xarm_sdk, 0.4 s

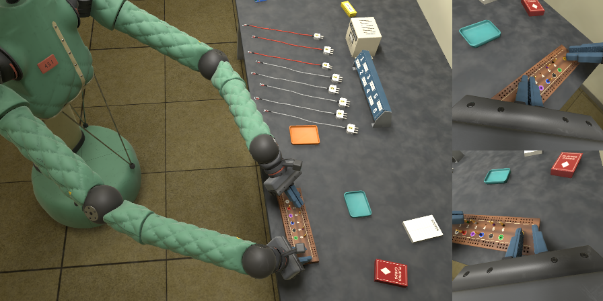R 1170 -171 831, 45 62 -64, 81 -59 0, 20. L 1087 -30 847, 72 -19 -67, -26 -97 0, 2. Camera 1191 -701 2075, -27 49 -83, 88 48 1
right.set_servo_cartesian([1170.5, -170.5, 831.3, 179.9, -50.3, 54.2])
right.set_gripper_position(152)
left.set_servo_cartesian([1087.0, -30.2, 846.9, 179.9, -48.1, -15.0])
left.set_gripper_position(19)

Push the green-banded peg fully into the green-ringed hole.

right.set_servo_cartesian([1170.4, -170.4, 824.1, 180.0, -49.7, 54.0])
left.set_servo_cartesian([1087.1, -29.9, 851.9, 179.8, -48.1, -14.9])
left.set_gripper_position(0)
